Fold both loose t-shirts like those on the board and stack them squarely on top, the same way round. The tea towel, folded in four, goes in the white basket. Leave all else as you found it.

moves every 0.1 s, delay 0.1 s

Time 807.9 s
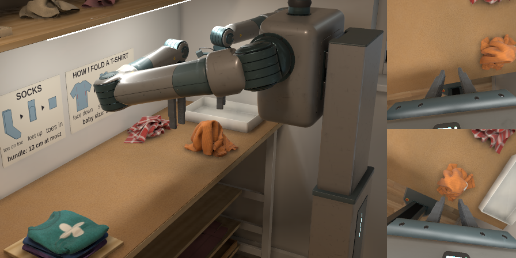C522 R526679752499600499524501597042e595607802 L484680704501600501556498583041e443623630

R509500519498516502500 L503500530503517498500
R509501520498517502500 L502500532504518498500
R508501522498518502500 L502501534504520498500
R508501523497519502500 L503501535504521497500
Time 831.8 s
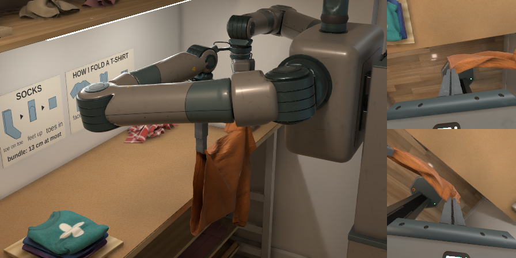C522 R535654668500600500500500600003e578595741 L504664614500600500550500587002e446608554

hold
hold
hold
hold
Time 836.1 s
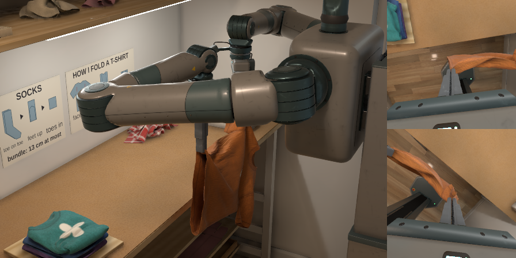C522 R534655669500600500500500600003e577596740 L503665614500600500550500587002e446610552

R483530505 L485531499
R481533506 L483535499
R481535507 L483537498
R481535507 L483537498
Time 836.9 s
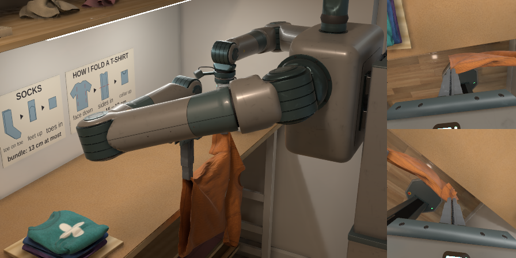C522 R522677673501600500500500600003e575611739 L492688613501600500550500587002e447624541

Re498501499
L500501499
hold
hold
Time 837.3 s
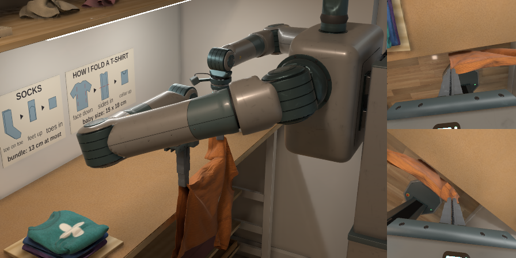C522 R520680674500600500500500600003e575611738 L491691613500600500550500587002e448625540

hold
hold
B504500500
B513500500
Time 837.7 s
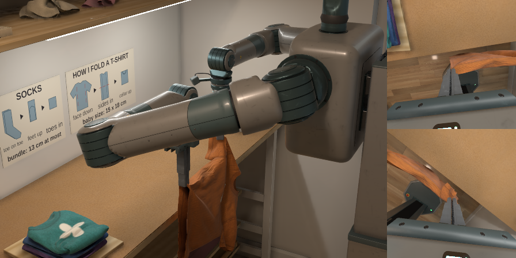C522 R520680674500600500500500600003e574611739 L491691613500600500550500587002e447625541

B524500499
B534500498
B542500498
B548500498
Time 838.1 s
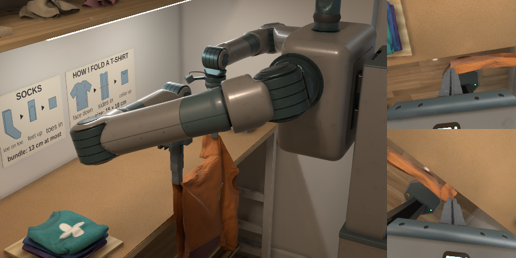C522 R512680679500600500501500600003e564611745 L482691619500600500550500586002e436625547

B552500498
B553500498
B553500498
B551500498
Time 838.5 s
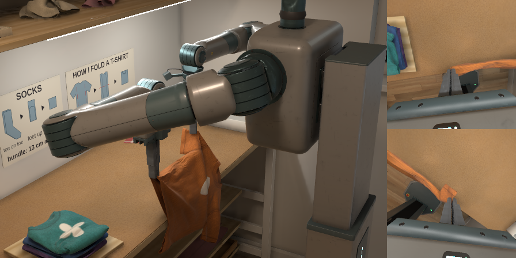C522 R493680690500600500501500600003e546611756 L463691630500600500551500586002e417625559

B547500498
B541500498
B532500499
B523500499
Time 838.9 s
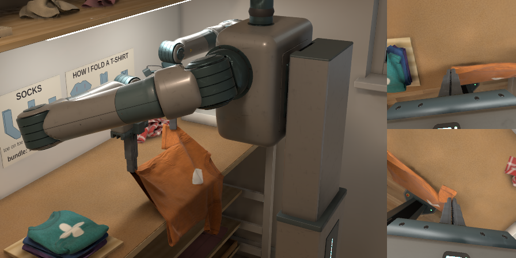C522 R478680700500600500502500600003e532611764 L447691640501600500551500586002e402625568

B512500500
hold
L502499498500500501500
hold
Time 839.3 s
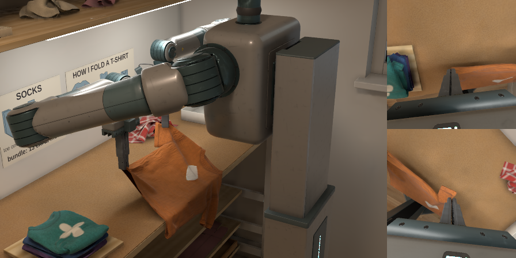C522 R474680702500600500502500600003e530611766 L444691642500600500551500586002e400625570

hold
hold
L499500500
hold
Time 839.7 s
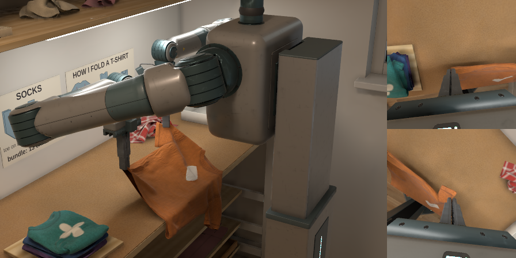C522 R474680702500600500502500600003e530611766 L444691642500600500551500586002e400625570

hold
hold
hold
hold
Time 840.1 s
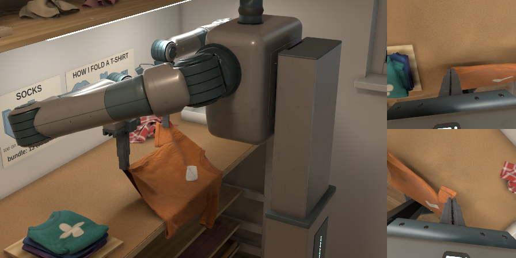C522 R474680702500600500502500600003e530611766 L444691642500600500551500586002e400625570

hold
hold
hold
hold
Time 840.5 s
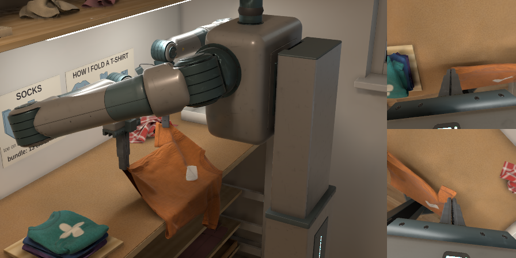C522 R474680702500600500502500600003e530611766 L444691642500600500551500586002e400625570

hold
hold
hold
hold
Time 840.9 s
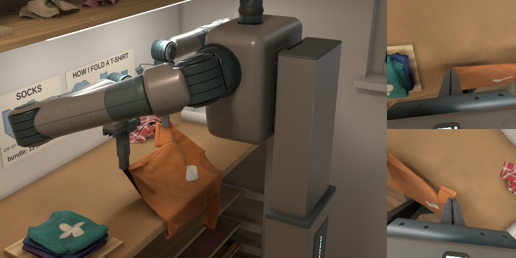C522 R474680702500600500502500600003e530611766 L444691642500600500551500586002e400625570

hold
hold
hold
hold
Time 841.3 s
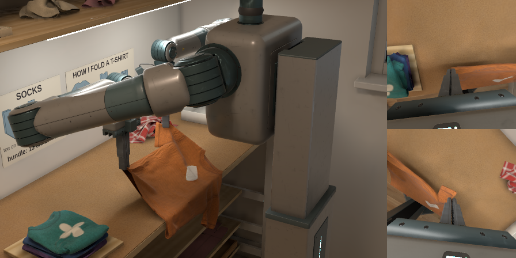C522 R474680702500600500502500600003e530611766 L444691642500600500551500586002e400625570

hold
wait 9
R496502502 L497501501
R491504504501500501500 L492504504
R485507507501500502500 L488506506
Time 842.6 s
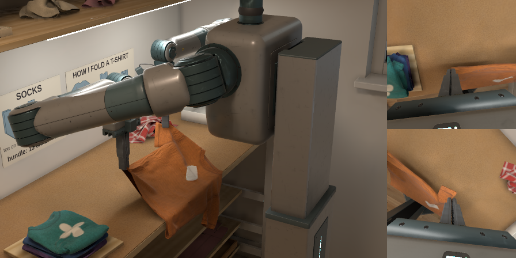C522 R473681703500600500502500600003e529611766 L443692642500600500551500586002e400625570

R483508508 L486508507
R481510510501500503500 L484508508
R480511510502499503500 L483509509
R478512511502499503500 L481510510
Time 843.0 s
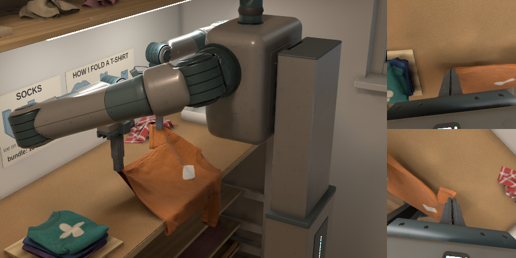C522 R467684706498600501502499600003e529613765 L438694645500600499551500586002e400626570

R476512512502499503500 L480511511
R474513513502500503500 L479511511501499500500
R474514514502500503500 L479511512
R473515514502500504500 L478512512
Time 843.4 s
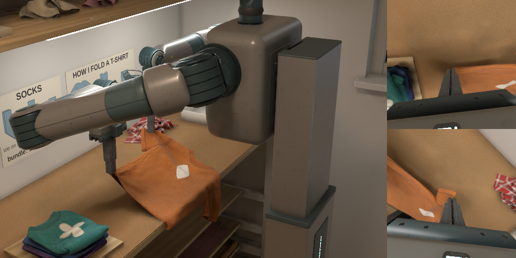C522 R458689711495600504501497600003e526616764 L430699649500600500551500586002e400627570

R473516514502500504500 L478513512
R472517514502499504500e490506495 L477513512
R471517515502499504500 L477513512
R471517515502499504500 L477513512
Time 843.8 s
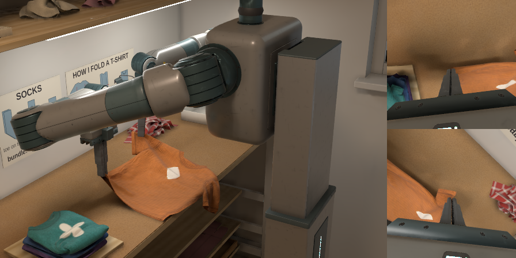C522 R448695716491599505501495600003e523618762 L422703654500600500551500586002e401629572

R471517515503500504500 L477513513
R472518515503500504500 L477513513
R472518514503500504500 L477512513500499501500
R473519514502500504500 L478512512
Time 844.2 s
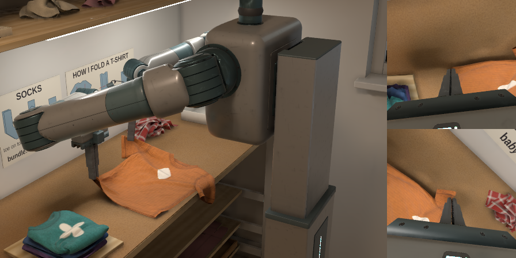C522 R438701721487599508501492600003e519621759 L414708658500600500551500586002e402630575

R473518514502500504500 L479512512
R474518514502500504500 L479512511e503501513
R475518514502500504500 L479512511
R476518513502500504500 L480511511
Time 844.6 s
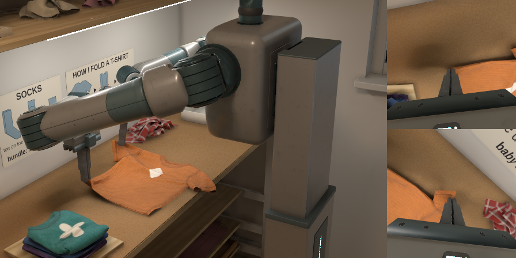C522 R430707725483598510501490600003e516624757 L408712662500600499550500587002e402631578

R478517512502500504500 L482511510
R479516511502500504500 L483510509
R480515510502500503500 L484509509
R481514509502500503500 L485508508
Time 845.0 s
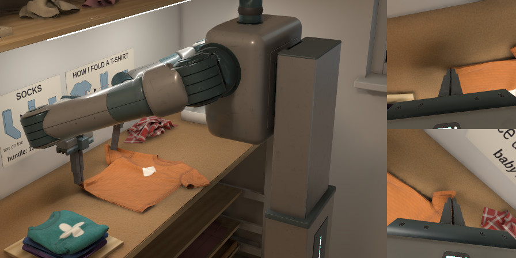C522 R421714730479597512501488599003e512628754 L401717666500600500550500587002e404632583

R482513509502500503500 L486508507
R485511508 L488507506
R487510507501500502500 L490506506
L494504504
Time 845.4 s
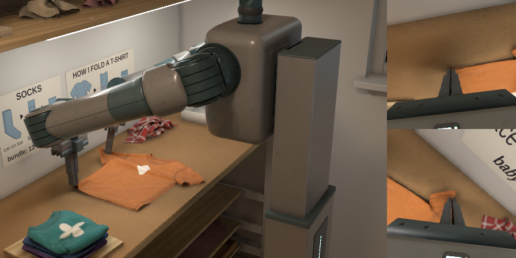C522 R415719733477596513502487599003e509630751 L396719669500600500550500587002e405633586

R496503501501500501500
hold
hold
hold
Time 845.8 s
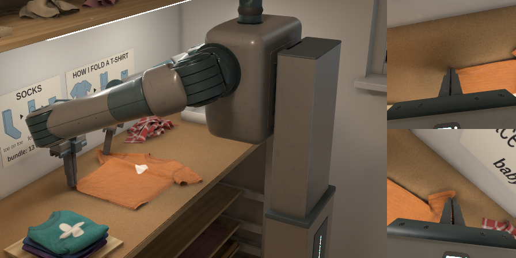C522 R414720734476596514502486599003e508631750 L395720669500600500550500587002e405633587

R501499500
R501499500500500500510 L500499499500500500511
hold
hold
hold
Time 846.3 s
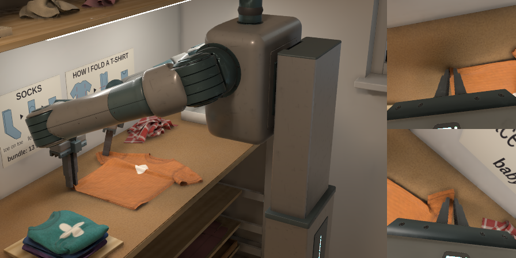C522 R414720734476596514502486599013e508631750 L395720669500600500550500587013e405633587

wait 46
R501498499500500500513 L501499499500500500514
hold
hold
hold
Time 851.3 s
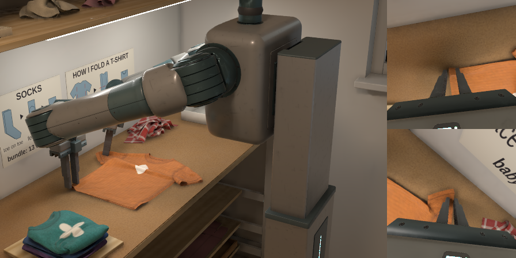C522 R414720734476596514502486599013e508631750 L395720669500600500550500587027e405633587

hold
hold
R501499499500500500513 L501499499500500500513
hold
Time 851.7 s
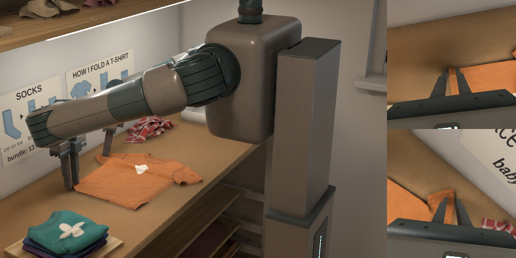C522 R414720734477596514502486599039e508631750 L395720669500600500550500587027e405633587

hold
hold
hold
hold
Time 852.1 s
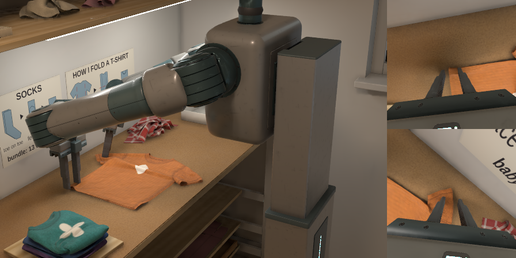C522 R414720734477596513502487599039e508631750 L395720669500600500550500587040e405633587

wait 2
R502489498 L501488499
R504479497501500501500 L502478499501500500500
R506470496e503484508 L502468499
R509468494 L504467497501501500500
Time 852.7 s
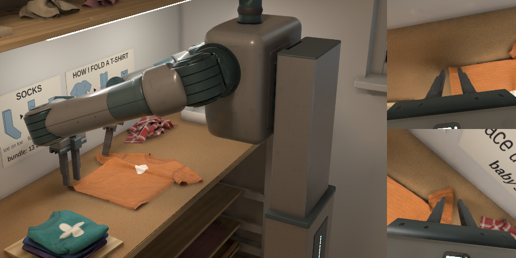C522 R415715733476596514502486599039e509628752 L395715669500600500550500587040e404630585

R512469493499504500500 L506468497500505500500
R516471491498507499500 L509471495500511500500
R520473489496510498500 L512473493500516500500
R525473487496512498500 L517473490500519500500
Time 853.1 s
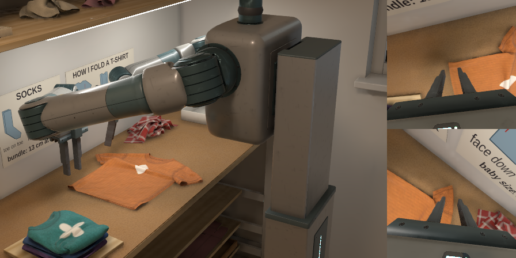C522 R420705731477596514508488599039e512623755 L398705668499600501559500581040e402625583

R531473485496513498500 L523473487500520499500
R535473482496514498500 L527473486500521500500
R540474481495515498500 L531474483499522500500
R542477479495515498500 L535477482499523500500
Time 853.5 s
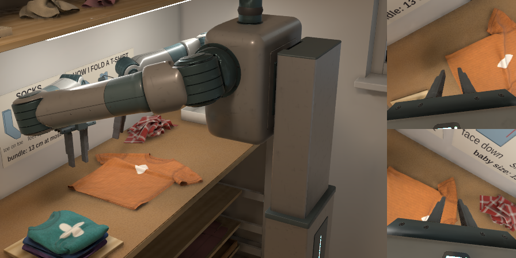C522 R431696725481597512524492597039e518621759 L406696664499600501577500564040e399620579

R545480479495516498500e518494510 L537479480499524499500
R547483478494516497500e518495509 L538483479500524499500
R547487477494516497500e518497508 L538486479500525499500
R547491477494516497500 L536490479500524500500
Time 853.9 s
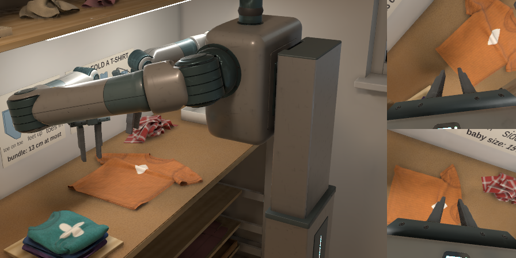C522 R446690719485598509542498591039e525619763 L419690657500600501592500540040e398617574

R545496477494516498500 L534495480500524501500
R543499479494516499500 L532499481500524502500
R542503479494516499500 L531503482500524503500e500498500
R541505479494516499500 L530505483500523504500
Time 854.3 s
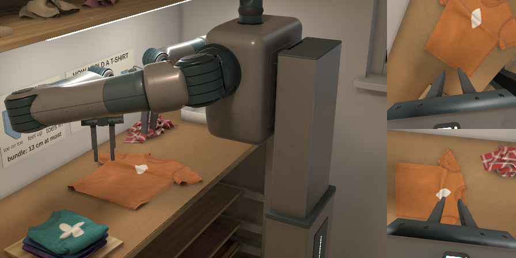C522 R461689711488599505558503581039e533621765 L430689651498600501599502512040e398617572

R540508480494516500500 L529507484500523504500
R539510480494516500500 L528510483500522504500
R538512481494515500500e524511502 L527512484500521503500
R537513481495514500500e522510501 L526514485500520503500
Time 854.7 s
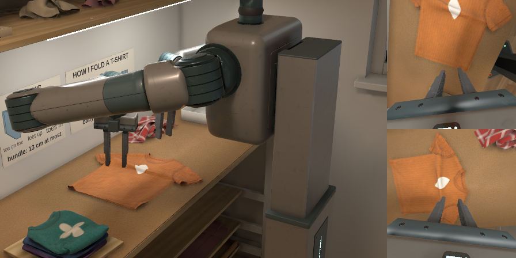C522 R474693705488599501572508569039e541625766 L439692646493600503599507486040e398618573

R535515483495513500500 L525515486500520503500
R533516483495513500500 L524516486501519503500
R531517485495512500500 L522517487501517503500
R529517485496511499500 L520517488501515503500
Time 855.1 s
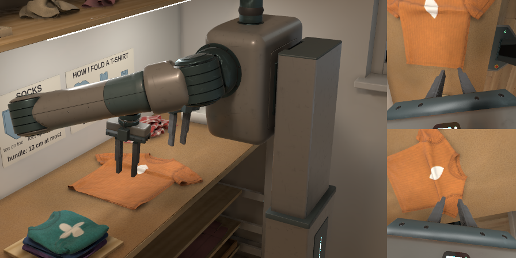C522 R486698700487599497582512556039e550629766 L447698641490599506593511464040e399622574

R526517487496509500500 L518516489500514503500
R522515488497508500500 L516515490500512502500
R515510492498505500500 L511510493500508501500
hold
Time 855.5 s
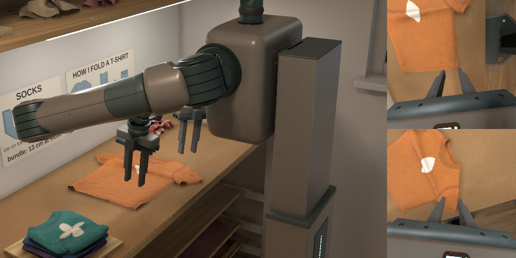C522 R493703696487599494587514548039e555633765 L452703638488599507587514452040e400625575

hold
hold
hold
hold
R501506500 L500506499
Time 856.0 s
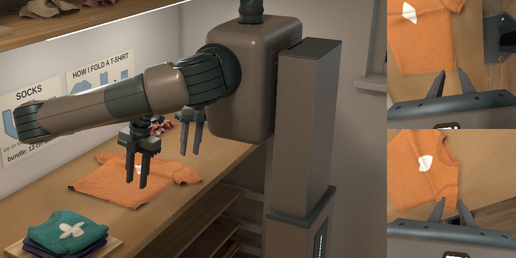C522 R494704696487599494587514547039e556634765 L453703638488599508586514450040e400626575

R501513500500499500500 L499513498
R501521501500498500500 L498522498
R500524502500497500500e504506498 L498526498e504513497
R500526503500497500500e504505498 L498528498
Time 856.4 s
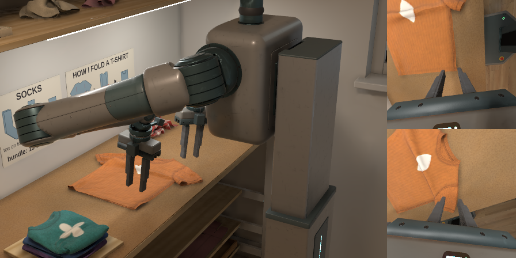C522 R494708696488599494587514547039e558635764 L453707638488599507586514450040e401628574

R500527503500496500500 L498528498500500501500
R501525502 L499525498
R501521502500497500500 L499521499
R501513501 L499513499500500500500
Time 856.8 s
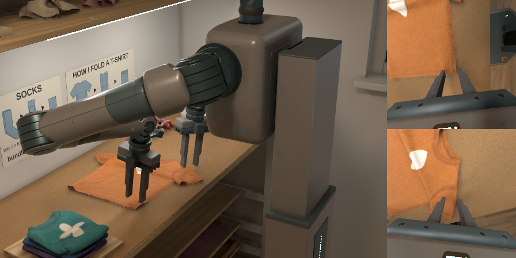C522 R494718697488599493585514551039e559638763 L452718638488599507586514450040e403634573

hold
L500501499
hold
hold
R500499499 L500500499
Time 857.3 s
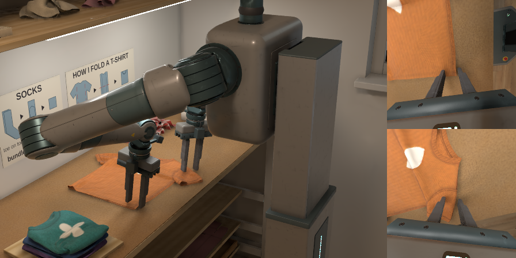C522 R494720698488599493584514552039e560639763 L451720638488599507586514450040e403635572

R500500499 L500501499
R500501498 L500502499
R500502498 L500502499
R500502498 L500503499
R500503499 L500503499
